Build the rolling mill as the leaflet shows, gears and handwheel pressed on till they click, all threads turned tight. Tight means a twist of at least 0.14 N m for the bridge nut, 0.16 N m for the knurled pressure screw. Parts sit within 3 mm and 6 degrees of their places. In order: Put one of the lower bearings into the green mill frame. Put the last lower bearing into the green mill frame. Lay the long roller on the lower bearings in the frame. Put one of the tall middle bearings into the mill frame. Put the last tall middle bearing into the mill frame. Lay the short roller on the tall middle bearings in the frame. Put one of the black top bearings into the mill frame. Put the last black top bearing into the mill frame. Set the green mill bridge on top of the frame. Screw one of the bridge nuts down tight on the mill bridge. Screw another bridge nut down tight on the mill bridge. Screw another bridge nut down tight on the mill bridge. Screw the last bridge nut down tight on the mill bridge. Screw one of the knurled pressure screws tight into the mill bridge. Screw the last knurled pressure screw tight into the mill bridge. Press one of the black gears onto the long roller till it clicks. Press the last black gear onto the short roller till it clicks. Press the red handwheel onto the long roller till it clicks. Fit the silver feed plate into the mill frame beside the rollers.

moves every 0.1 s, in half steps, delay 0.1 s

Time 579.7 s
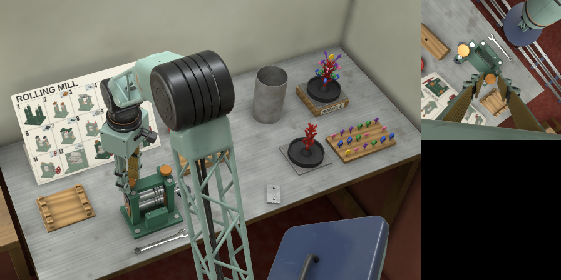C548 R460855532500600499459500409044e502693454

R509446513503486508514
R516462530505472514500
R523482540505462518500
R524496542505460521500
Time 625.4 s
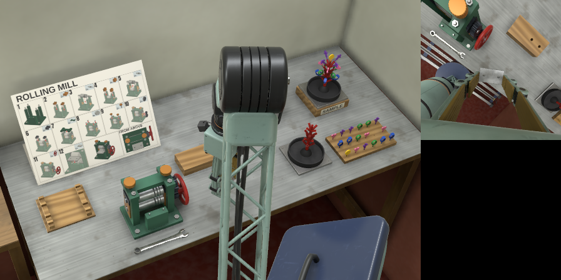C548 R525865541502600501557498582071e527693461

R396450460498532504500
R396456460497534507500
R394464460497534507500
R396478463497532507500
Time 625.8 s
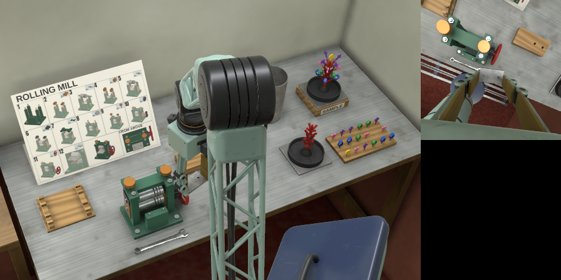C548 R503855532502600501576497565071e520689448

R401492464496530505500
R424508472496524505500
R451524483499514506500
R478550493499506506500
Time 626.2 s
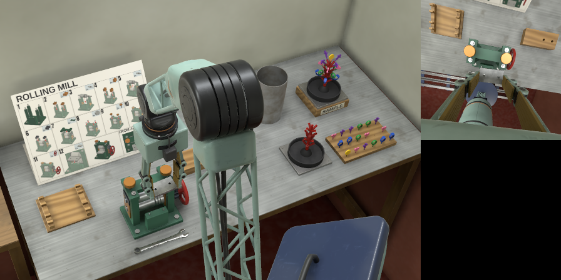C548 R483853525503600501588497547071e513688444

R492572499
R498586501500502503500
R500578500
R500560500
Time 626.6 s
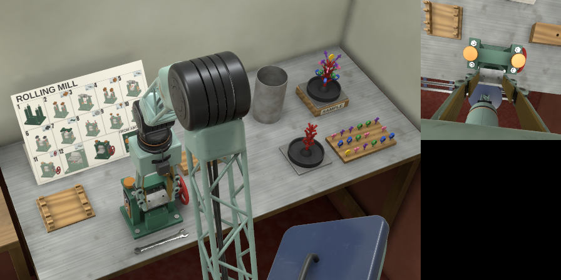C548 R480867524500600500590500544071e508692454

R501540502
R500520500
R500506500
hold
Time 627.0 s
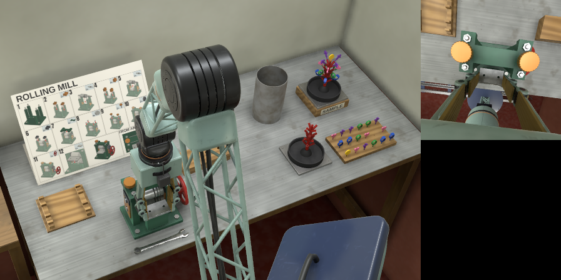C548 R480877524500600500590500544071e505695461

hold
R498500501497500500500
R498502501
R500506503497500500500
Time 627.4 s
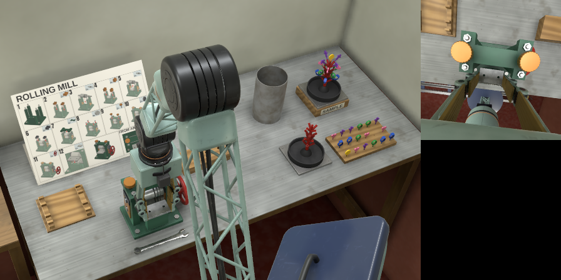C548 R480877524500600500590500544071e505696462

R500508500
R500512500499500498500
R499512498
R500508500
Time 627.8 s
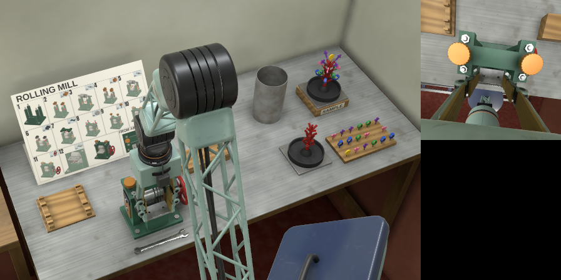C548 R479879524501600498590500544071e504697464

hold
hold
hold
R500502500500500500510
hold
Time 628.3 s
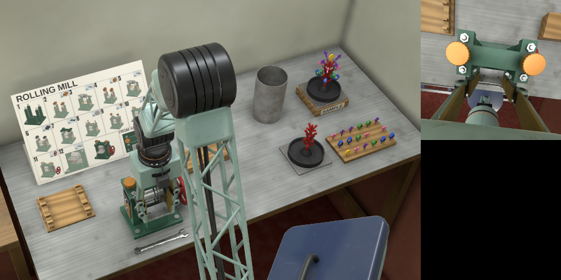C548 R479880524501600498590500544071e504697465

hold
hold
R500496500
R498470501
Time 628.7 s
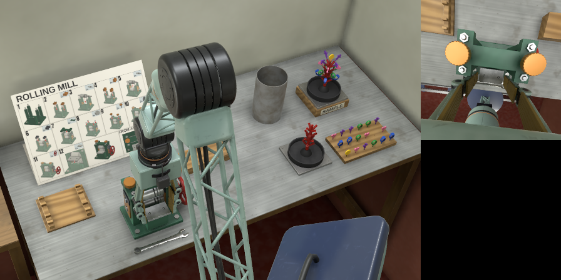C548 R479880524501600498590500544081e504697465

R498442501
R500412497
R500394500500500500540
R502384499497500500540
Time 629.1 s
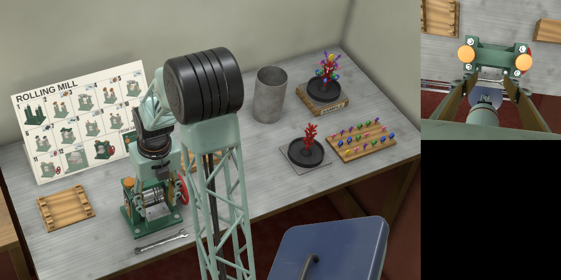C548 R479869524501600499590500544081e507693456

R500386500497500500540
R500396500497500500540
R500408500499500498528
R500434503
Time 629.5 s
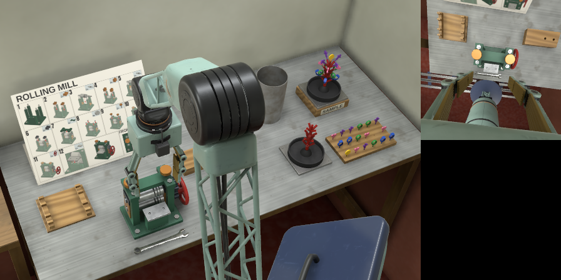C548 R479844524500600499590500544117e515687439

R500458500
R500482500
R500494500
hold
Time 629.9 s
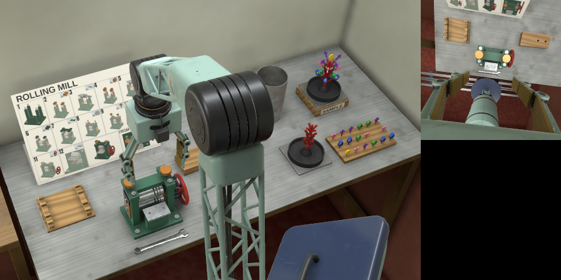C548 R479833524501600499590500544130e517685433

hold
hold
hold
hold
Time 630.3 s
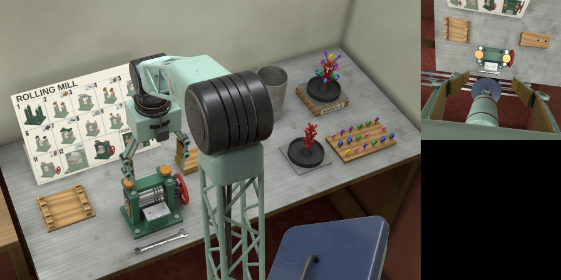C548 R479833524501600498590500544130e517685433

hold
hold
hold
hold
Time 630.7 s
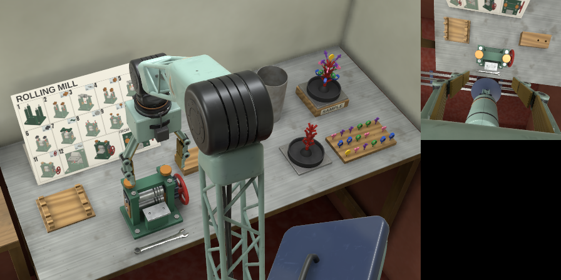C548 R479833524501600498590500544130e517685433

hold
hold
hold
hold
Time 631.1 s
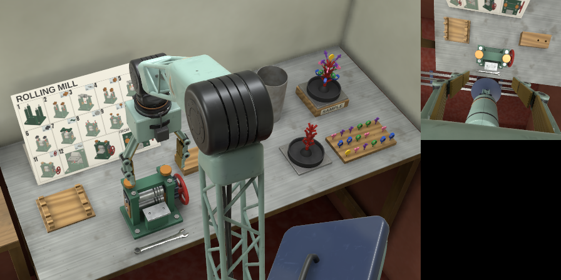C548 R479833524501600498590500544130e517685433

done
